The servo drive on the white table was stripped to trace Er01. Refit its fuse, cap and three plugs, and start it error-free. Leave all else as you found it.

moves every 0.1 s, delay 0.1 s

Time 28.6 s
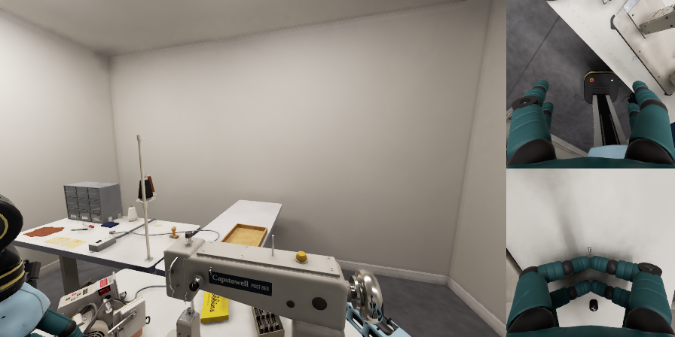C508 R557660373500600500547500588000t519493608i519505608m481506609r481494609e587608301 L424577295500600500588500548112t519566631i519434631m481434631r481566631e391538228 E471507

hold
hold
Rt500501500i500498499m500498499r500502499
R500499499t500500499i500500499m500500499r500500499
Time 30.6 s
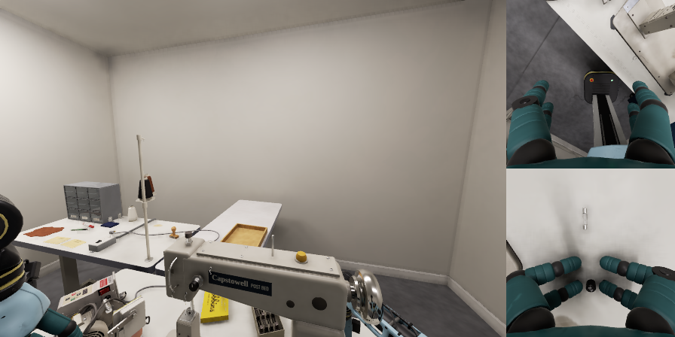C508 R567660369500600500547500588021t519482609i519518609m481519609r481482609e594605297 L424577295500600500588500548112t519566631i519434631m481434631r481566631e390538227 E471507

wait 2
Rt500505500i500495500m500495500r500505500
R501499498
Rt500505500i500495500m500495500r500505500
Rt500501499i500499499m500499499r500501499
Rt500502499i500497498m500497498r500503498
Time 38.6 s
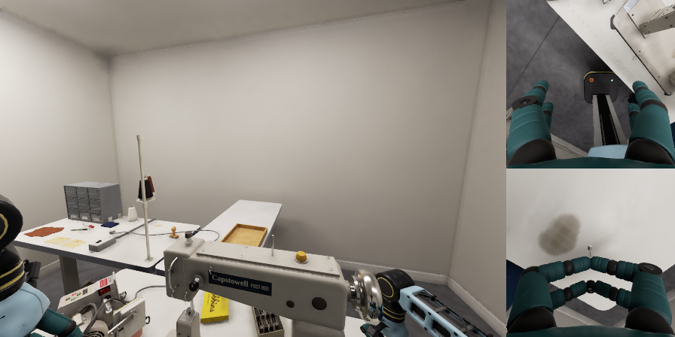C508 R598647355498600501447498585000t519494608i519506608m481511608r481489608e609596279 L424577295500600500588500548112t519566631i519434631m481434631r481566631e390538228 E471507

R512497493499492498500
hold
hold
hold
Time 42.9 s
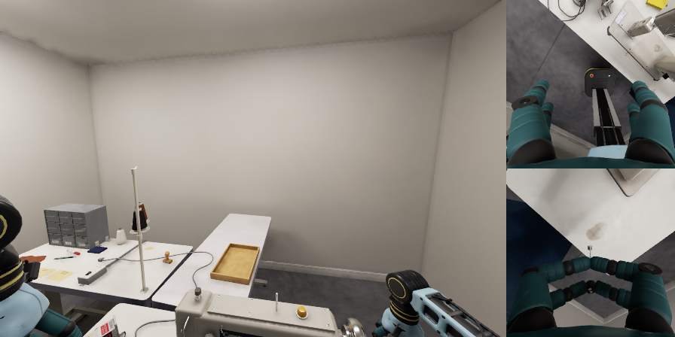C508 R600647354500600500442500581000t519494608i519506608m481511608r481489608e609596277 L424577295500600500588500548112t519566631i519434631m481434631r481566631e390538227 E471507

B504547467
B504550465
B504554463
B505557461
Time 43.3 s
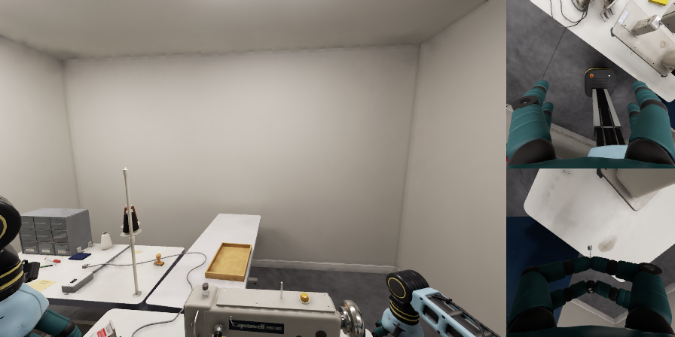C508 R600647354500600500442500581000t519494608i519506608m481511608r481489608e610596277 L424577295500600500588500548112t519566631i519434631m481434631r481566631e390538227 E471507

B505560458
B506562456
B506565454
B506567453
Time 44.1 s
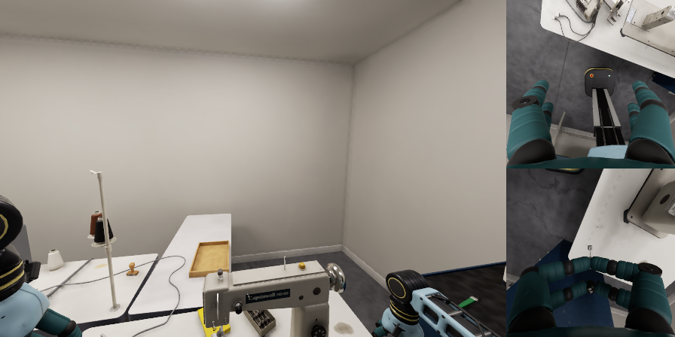C508 R600647354500600500442500581000t519494608i519506608m481511608r481489608e609596278 L424577295500600500588500548112t519566631i519434631m481434631r481566631e390538228 E471507

B508576447
B508577446
B508578445
B508579444
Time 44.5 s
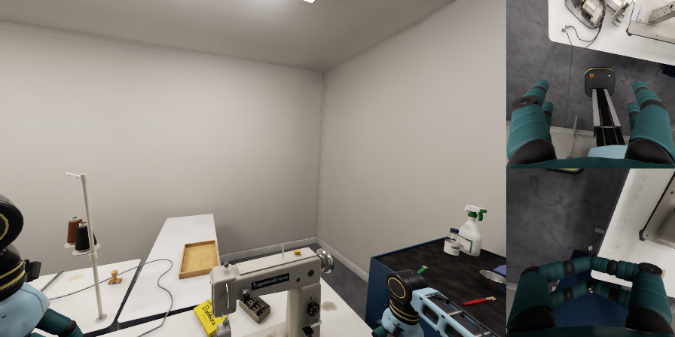C508 R600647354500600500442500581000t519494608i519506608m481511608r481489608e610596278 L424577295500600500588500548112t519566631i519434631m481434631r481566631e390538228 E471507

B508580444
B508580444
B508580445
B508579445
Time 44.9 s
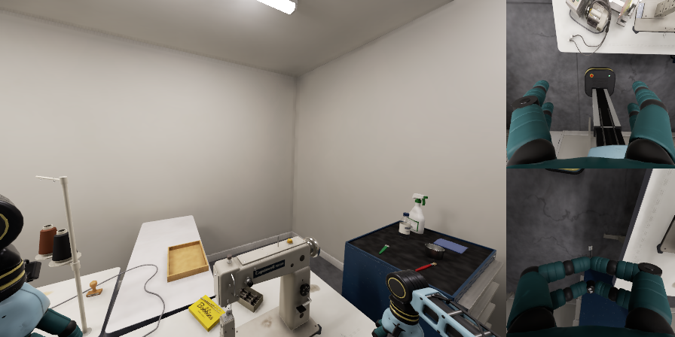C508 R600647354500600500442500581000t519494608i519506608m481511608r481489608e610596278 L424577295500600500588500548112t519566631i519434631m481434631r481566631e390538228 E471507

B508578445
B508577445
B507577446
B507576448
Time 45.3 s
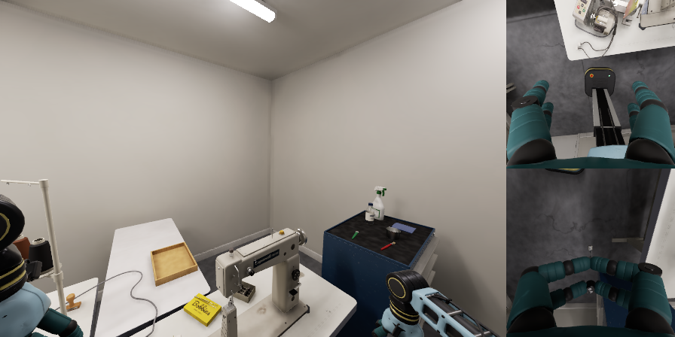C508 R601647354500600500442500581000t519494608i519506608m481511608r481489608e610596278 L424577295500600500588500548112t519566631i519434631m481434631r481566631e390538228 E471507

B507574449
B507572450
B507570450
B506568452
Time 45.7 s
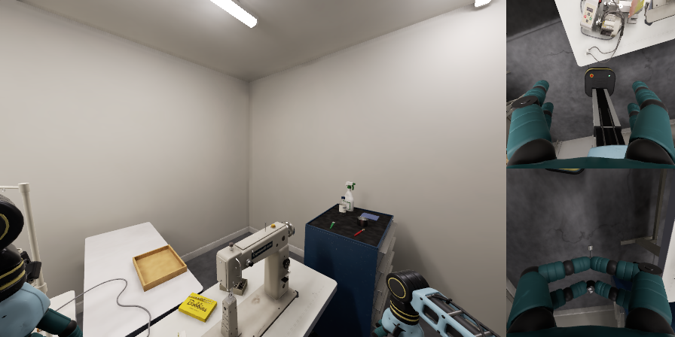C508 R601647354500600500442500581000t519494608i519506608m481511608r481489608e610596278 L424577295500600500588500548112t519566631i519434631m481434631r481566631e390538228 E471507

B506566454
B506563456
B506560458
B505557460
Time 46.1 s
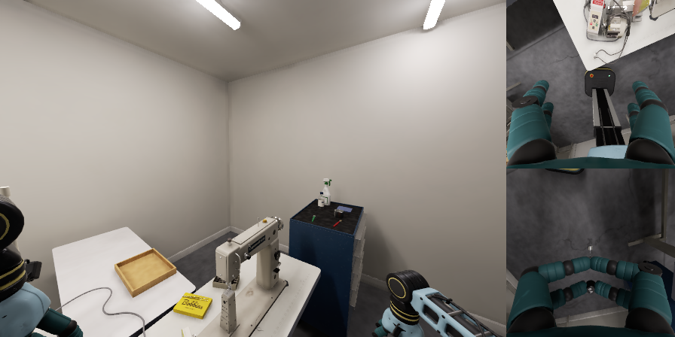C508 R601647354500600500442500581000t519494608i519506608m481511608r481489608e610596278 L424577295500600500588500548112t519566631i519434631m481434631r481566631e390538228 E471507

B504555462
B504551464
B504548467
B504544469
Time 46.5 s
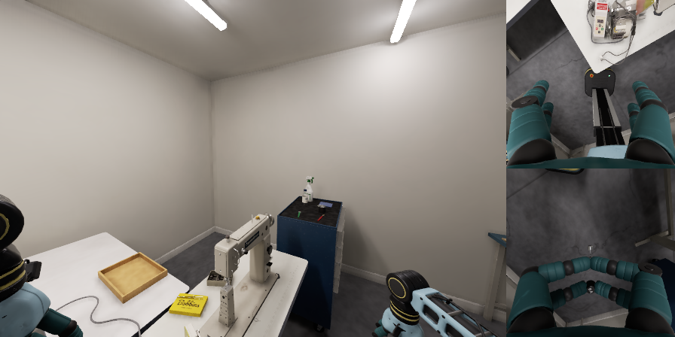C508 R601647354500600500442500581000t519494608i519506608m481511608r481489608e610596278 L424577295500600500588500548112t519566631i519434631m481434631r481566631e391538228 E471507

B503541472
B502536474
B502532477
B502528480
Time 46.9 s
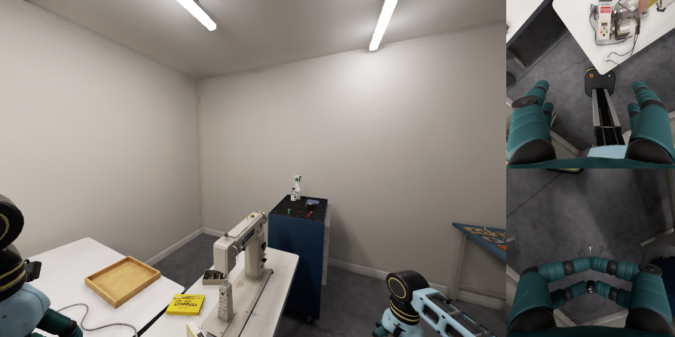C508 R601646354500600500442500581000t519494608i519506608m481511608r481489608e610596278 L424577295500600500588500548112t519566631i519434631m481434631r481566631e391538228 E471507

B502525483
B501521486
B501516489
B501511492
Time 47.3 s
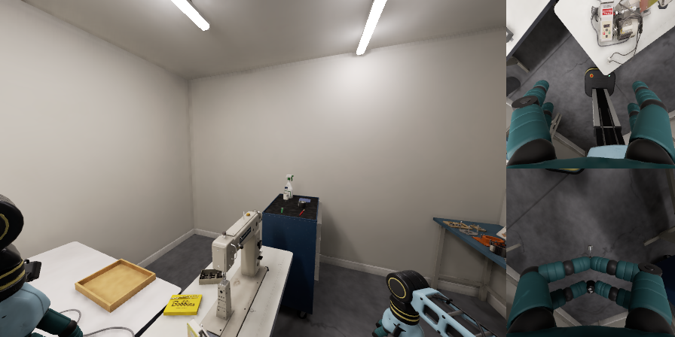C508 R601647354500600500442500581000t519494608i519506608m481511608r481489608e610596278 L424577295500600500588500548112t519566631i519434631m481434631r481566631e391538228 E471507

B501507495
B501504498
B504507499
B511516498
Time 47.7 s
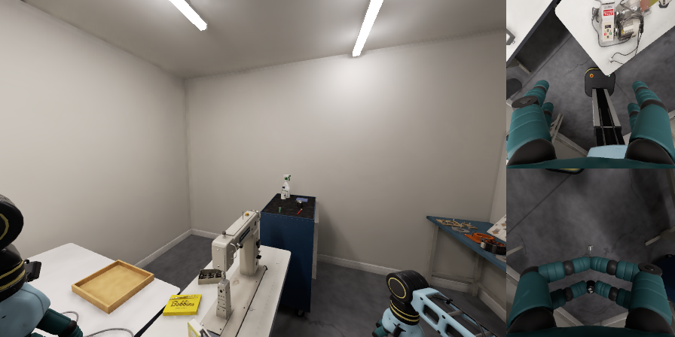C508 R601647354500600500442500581000t519494608i519506608m481511608r481489608e610596278 L424577295500600500588500548112t519566631i519434631m481434631r481566631e390538228 E471507

B519528497
B527539496
B532547496
B535551495
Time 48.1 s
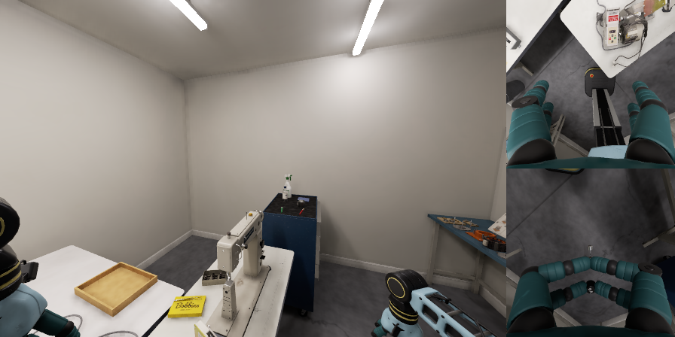C508 R599647354500600500442500581000t519494608i519506608m481511608r481489608e607596278 L423577294500600500588500548112t519566631i519434631m481434631r481566631e387539227 E471507

B536552495
B535550495
B531545496
B526537497
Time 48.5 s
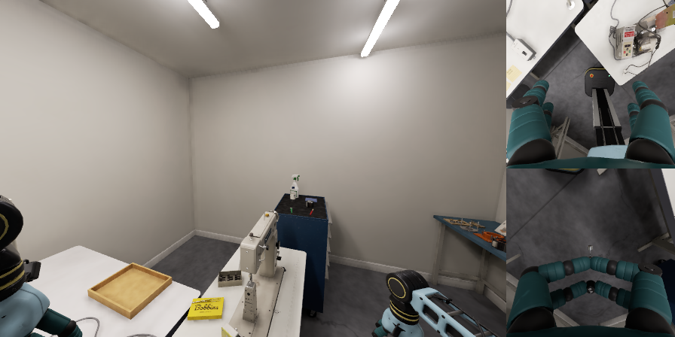C508 R601646354500600500442500581000t519494608i519506608m481511608r481489608e611596278 L424577295500600500588500548112t519566631i519434631m481434631r481566631e391538228 E471507

B519527498
B510515499
hold
hold
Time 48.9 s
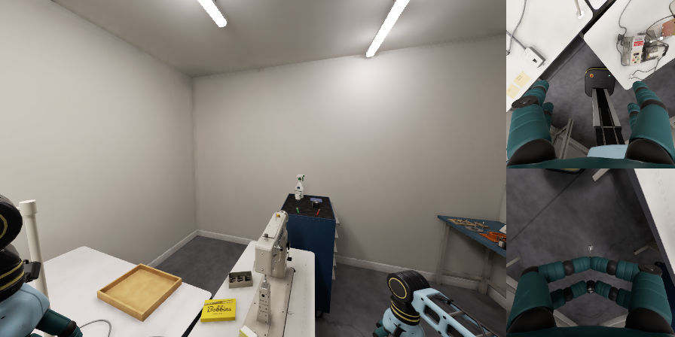C508 R602646353501600500442500581000t519494608i519506608m481511608r481489608e612596277 L425577294501600500588499548112t519566631i519434631m481434631r481566631e393538227 E471507

hold
hold
hold
hold
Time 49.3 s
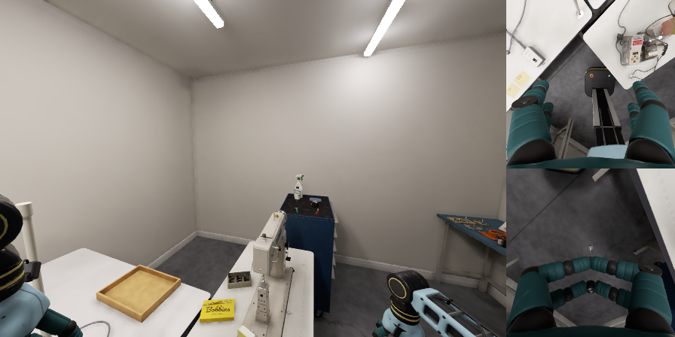C508 R600647354500600500442500581000t519494608i519506608m481511608r481489608e609596278 L424577295500600500588500548112t519566631i519434631m481434631r481566631e389538228 E471507

hold
Rt500507496i500488488
hold
hold
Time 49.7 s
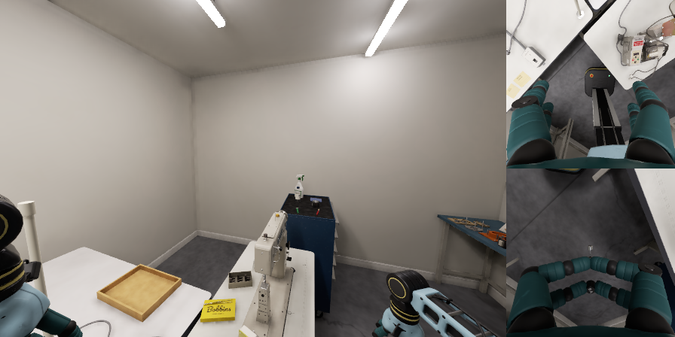C508 R601647354500600500442500581000t519494608i519506608m481511608r481489608e610596277 L424577295500600500588500548112t519566631i519434631m481434631r481566631e391538228 E471507

hold
hold
hold
hold
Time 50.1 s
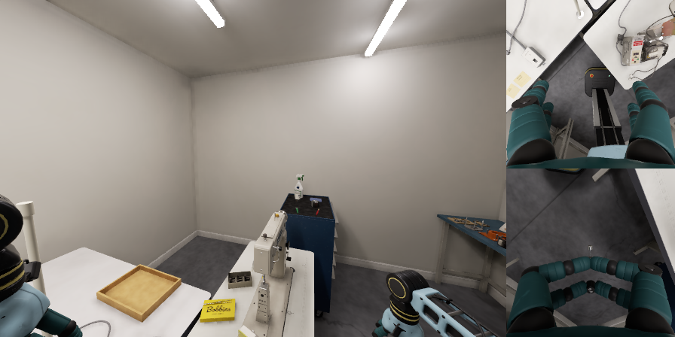C508 R601647354500600500442500581000t519494608i519506608m481511608r481489608e610596277 L424577295500600500588500548112t519566631i519434631m481434631r481566631e390538227 E471507

E501502
E505517
E513544
E523579
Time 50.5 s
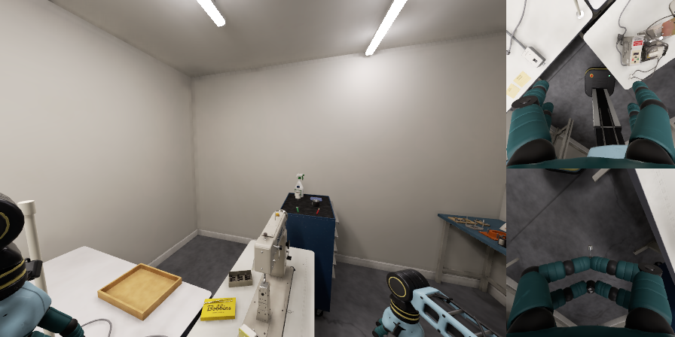C508 R601646353500600500442500581000t519494608i519506608m481511608r481489608e610595277 L424577295500600500588500547112t519566631i519434631m481434631r481566631e390538228 E472508

E532611
E539633
E541642
E540637
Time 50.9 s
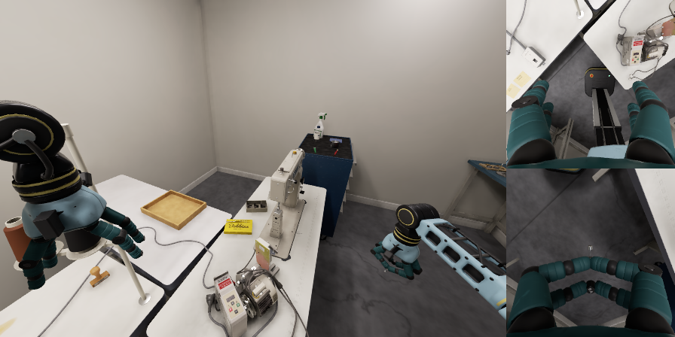C535 R617635339500600500453500588000t519494608i519506608m481511608r481489608e616584263 L434566305500600500594500535112t519566631i519434631m481434631r481566631e391527243 E479535

Rt500506496i500489488 E534617
Rt500506495 E525585
Rt500505495
hold
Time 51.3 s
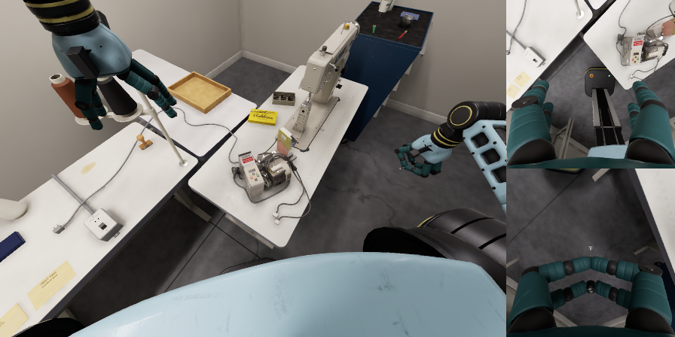C561 R631626329500600500465500594000t519494608i519506608m481511608r481489608e620575253 L445556318500600500597500523112t519566631i519434631m481434631r481566631e394518262 E487560

hold
Ri500490488
Rt500505496
Rt500504496i500491489
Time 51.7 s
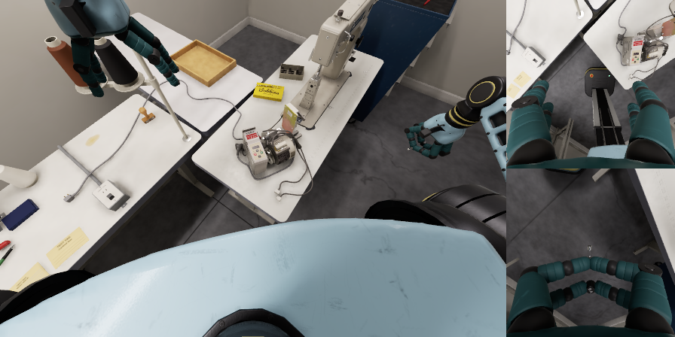C565 R633625327500600500467500594000t519493607i519505607m481511608r481489608e620574252 L447555321500600500598500521112t519566631i519434631m481434631r481566631e395516266 E488565

hold
Le502496499
Rt500505497 Le504487494
Ri500490491 Le508477489
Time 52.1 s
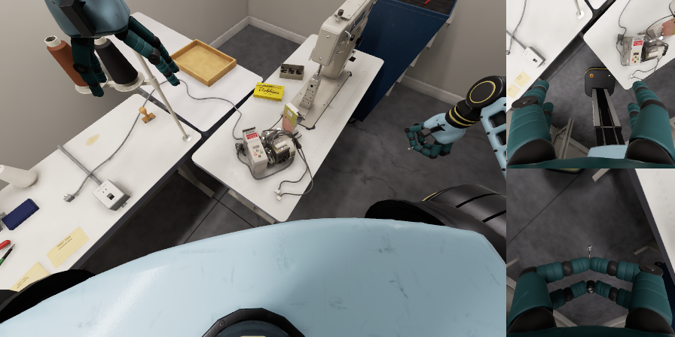C565 R633625327500600500467500594000t519493607i519505606m481511608r481489608e620574252 L447555321500600500598500521112t519566631i519434631m481434631r481566631e395516266 E488565

Le511470485
Rt500506497r500514488 Lt500499500i500501500m500501500r500499500e514468483
R492499501 L499504502504501489500t500488500i500512500m500512500r500488500e498484480
R481499506m500486488 L500512507510503471500e472512475
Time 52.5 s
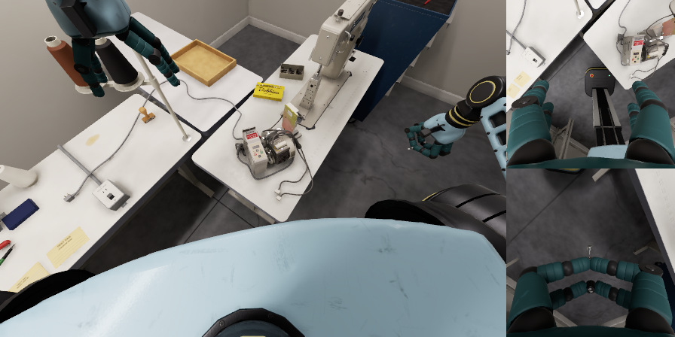C565 R633625327500600500467500594000t519493607i519505607m481511608r481489608e620574252 L447555321500600500598500521112t519565631i519435631m481435631r481565631e398508262 E488565

R470499510t500507497i500488490 L503522512516504455500t500489500i500511500m500511500r500489500e450541470
R463498513 L506530514520504445500t500489500i500511500m500511500r500489500e442562466
R461498514 L514537514523500442500t500489500i500511500m500511500r500489500e448571466
R462499514 L525542512524496442500t500490500i500511500m500511500r500489500
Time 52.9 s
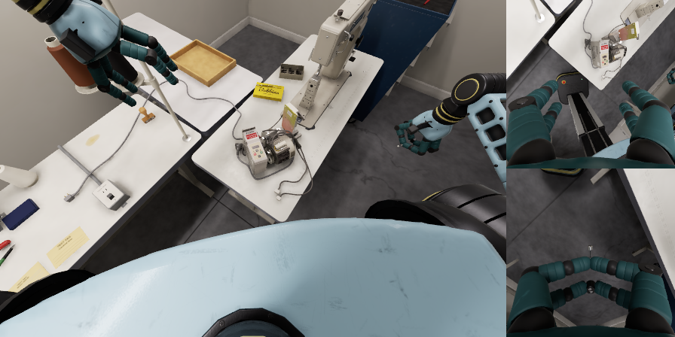C565 R624625331501600500467500594000t519494608i519506608m481511608r481489608e620573254 L450562325543590513589456513084t519549631i519449632m481449632r481551631e387515254 E488565

R463499514 L536546510524490448500t500495500i500509500m500509500r500491500
R463500513501501501500 L544550507522485457500i500503500m500503500r500496500
R463499514 L548552504519481469500t500493500i500509500m500510500r500490500
R462499514 L551553501516480480500t500485498i500521497m500521497r500479497
